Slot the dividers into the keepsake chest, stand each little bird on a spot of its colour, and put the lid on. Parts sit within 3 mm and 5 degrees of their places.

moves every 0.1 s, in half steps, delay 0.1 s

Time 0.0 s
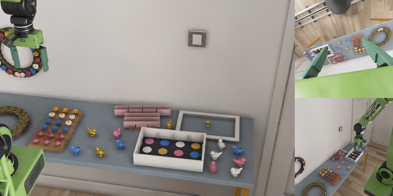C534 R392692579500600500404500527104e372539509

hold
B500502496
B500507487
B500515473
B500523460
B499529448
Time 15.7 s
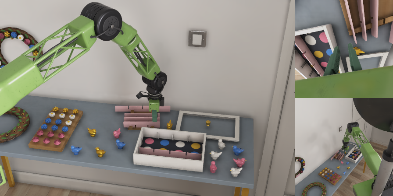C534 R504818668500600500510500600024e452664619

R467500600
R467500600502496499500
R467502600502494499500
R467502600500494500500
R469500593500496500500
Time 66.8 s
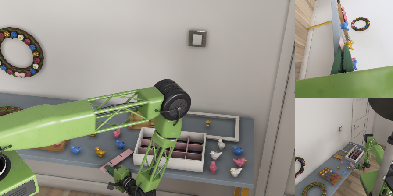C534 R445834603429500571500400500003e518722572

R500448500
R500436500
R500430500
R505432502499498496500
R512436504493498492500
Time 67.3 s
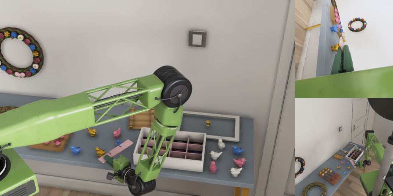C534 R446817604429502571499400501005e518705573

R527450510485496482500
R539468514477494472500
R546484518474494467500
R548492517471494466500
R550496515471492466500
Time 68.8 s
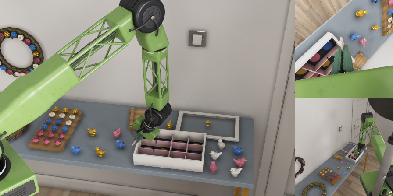C534 R485810615464590525422456544003e492639587

R544506506482492472500
R537506502483492476500
R529508498486492479500
R527508497487494481500
R526510495487494481500
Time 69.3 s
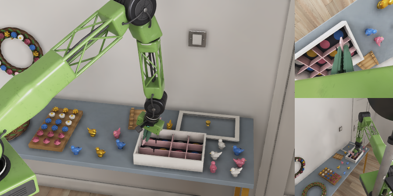C534 R495812615484598510412481543003e486637593

R520512495490494482500
R513514494490494484500
R509516488491496486500
R505518490494496487500
R502522493497498491500
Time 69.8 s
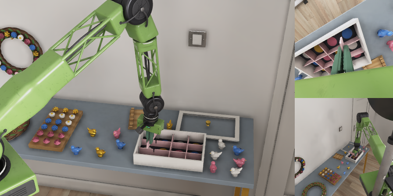C534 R498816613497600502408497539003e483639598

R499524496498498494500
R499518498
R499508498
hold
hold
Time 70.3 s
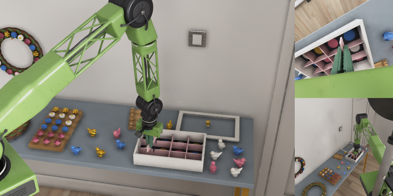C534 R498819613500600501408500539003e484642599

R500512500
R499522498497500499500
R503520497497494499500
R506512498500488500500
R509506497500484500500
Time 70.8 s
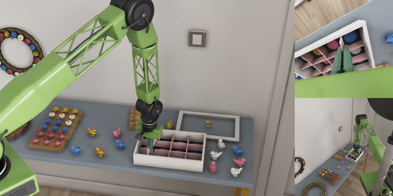C534 R499823612500600500406500534003e485646600

R511506496500482500500
R509504497500482500500
R508504497500482500500
R506508498500488500500
R504514499500494500500
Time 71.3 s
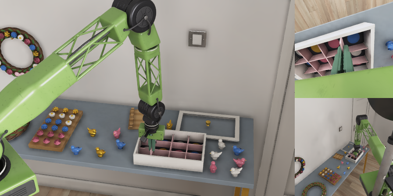C534 R501825612500600500402500519003e487648599

R502516499
R499518498
R499520498
R500524500
R500526500
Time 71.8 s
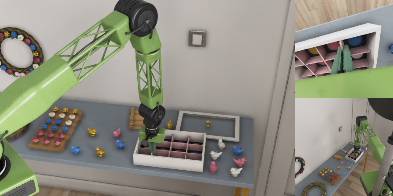C534 R501830612500600500402500519003e488652600

R500524500
R500522500
R500520500
R500512500
hold
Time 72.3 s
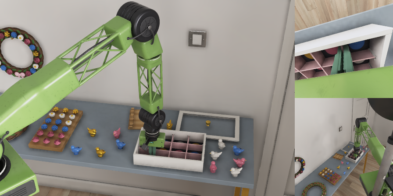C534 R501835612500600500402500519003e489658601

hold
hold
hold
R500500500500500500512
hold
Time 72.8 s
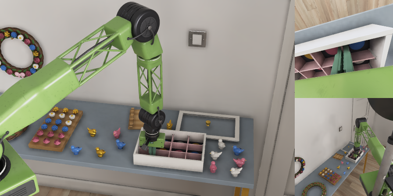C534 R501835612500600500402500519006e489658601

hold
hold
R500492500
R500476500
R500452500
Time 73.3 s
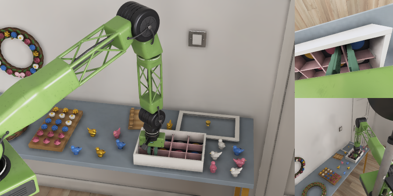C534 R501833612500600500402500519018e489655601

R502428499
R515428499500506500526
R532450495500516500500
R561476492500526500500
R587492489500536500500
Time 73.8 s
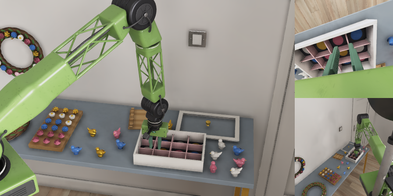C534 R509819611501600500404500530041e488643594

R602498488500544500500
R608502488500546500500
R607500486500546500500
R607500486500548500500
R607502486500548500500
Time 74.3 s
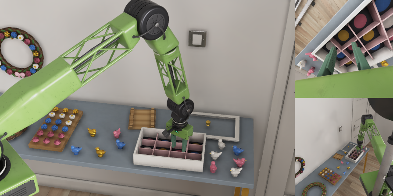C534 R537818608500600500426500567044e499649583

R608500488499546498500
R607500486499546498500
R608500488502546499500
R610500487502546499500
R607502486499546498500
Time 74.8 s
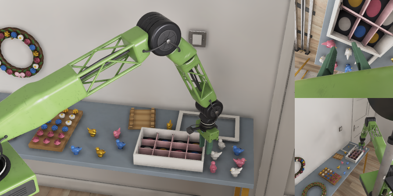C534 R567818605499600500461500592044e509660574

R607502486499546498500
R608502488499546498500
R604500487499546498500
R594500490502542499500
R573504491502530499500
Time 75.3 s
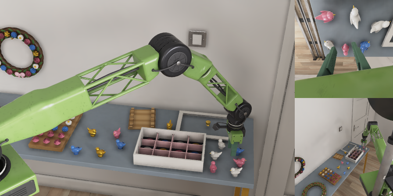C534 R595818602499600500503500600044e518677566

R544512493499518498500
R519512500499508498500
R504506501
hold
hold
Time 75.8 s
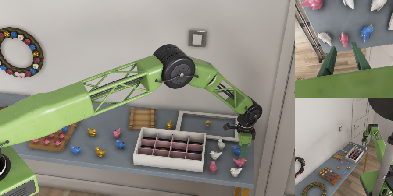C534 R601820601500600500512500599044e520683565

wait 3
R501500502
hold
hold
R498500501
hold
